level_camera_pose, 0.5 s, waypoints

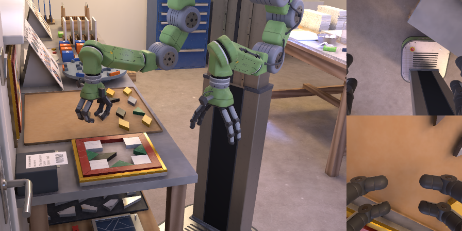R -264 635 1393, 0 100 -1, 62 1 79, 35, tips 18 -26 131, 18 25 131, -18 25 131, -18 -26 131. L 156 545 1153, 0 100 0, -76 0 65, 126, tips 18 74 147, 18 -74 147, -18 -74 147, -18 74 147. Base. Camera 682, 2 40 92, 100 -5 0
R434659598500600499562501579035t500500500i500500500m500500500r500500500 L539636538500600500424500565126t500500500i500500500m500500500r500500500 B500500500

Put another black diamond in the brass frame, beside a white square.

R422660624500600500585500552035
